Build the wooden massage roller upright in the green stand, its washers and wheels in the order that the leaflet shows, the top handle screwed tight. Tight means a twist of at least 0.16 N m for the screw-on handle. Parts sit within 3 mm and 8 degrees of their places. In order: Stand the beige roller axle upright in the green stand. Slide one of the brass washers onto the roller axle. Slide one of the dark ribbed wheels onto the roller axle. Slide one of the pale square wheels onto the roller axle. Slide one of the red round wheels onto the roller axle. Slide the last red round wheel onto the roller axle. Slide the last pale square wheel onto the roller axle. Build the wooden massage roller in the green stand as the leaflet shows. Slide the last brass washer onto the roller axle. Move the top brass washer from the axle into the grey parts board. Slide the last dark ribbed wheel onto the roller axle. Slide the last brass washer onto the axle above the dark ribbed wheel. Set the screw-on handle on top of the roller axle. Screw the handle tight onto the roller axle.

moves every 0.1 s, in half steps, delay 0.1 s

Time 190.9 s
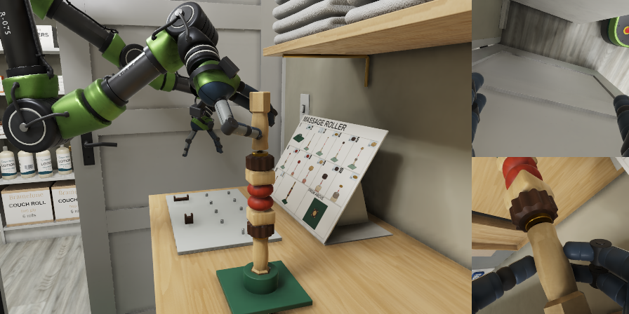C512 R511519389568571482548475584022t500480629i512520630m488519630e406516414 L466565581500600500411500454126t500575645i512426647m488426647e411478549

hold
Rt500505498m500496498
Rt500504498i500496499m500497498
hold
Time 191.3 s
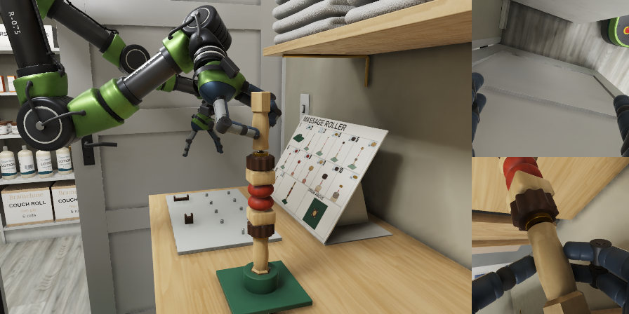C512 R511518388564571471561476575022t500480629i512520630m488519630e410516414 L466565581500600500411500454126t500575645i512426647m488426647e410479549

hold
R498498501500494500500t500502499i500498499m500498499
R498498501500482500500t500501500i500499500m500500501
R496498499500446500500t500499500i500502500m500502500
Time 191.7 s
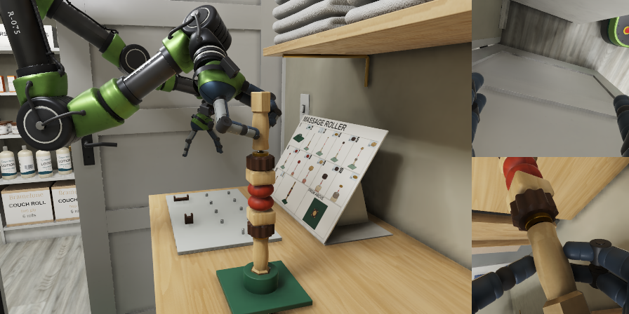C512 R512518389565571471561476576023t500480629i512520630m488519630e410516414 L466565581500600500411500454126t500575645i512426647m488426647e410478549

R496498499502408501500t500497500i500503500m500503500
R494500498502380501500
R494498498501368498500
R496498499501364496500
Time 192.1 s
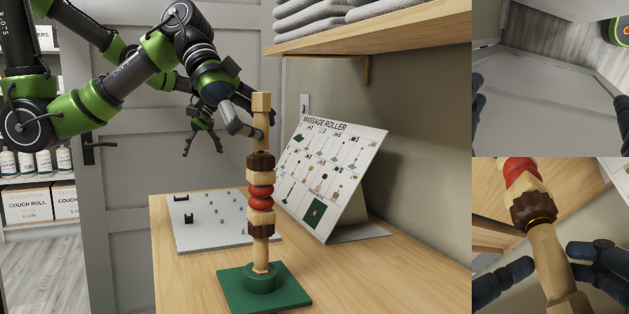C512 R512519390569572503521475594028t500477629i512522630m488522631e402516413 L466565581500600500411500454126t500575645i512426647m488426647e410479549

R499496498499364496500
R501494496500364494500
R499494496500362494500
R497494495501362496500
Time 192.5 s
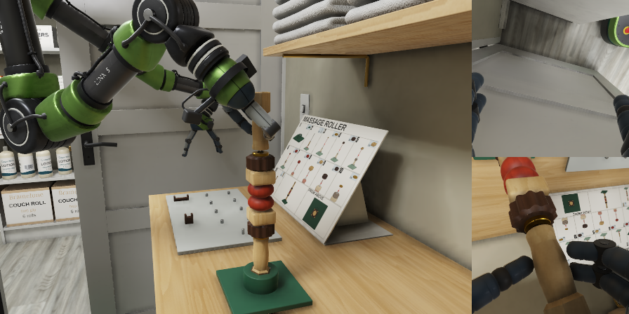C512 R511519391545571553446474580029t500476629i512523630m488523631e408516408 L465565581500600500411500454126t500575645i512426647m488426647e411478549

R495494495501368496500
R495494496501408496500
R496494499501452498500
hold
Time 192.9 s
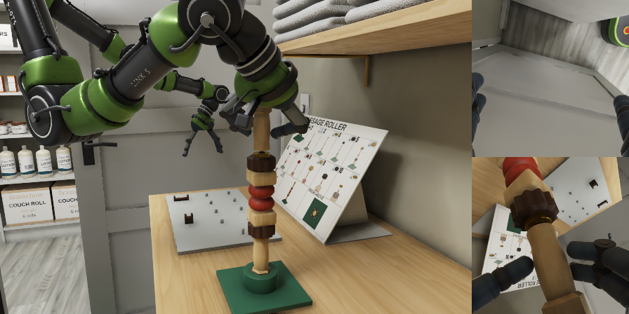C512 R510519391497570571405476520029t500476629i512523630m488523631e427510395 L466565580500600500411500454126t500575645i512426647m488426647e410478549

hold
hold
hold
hold
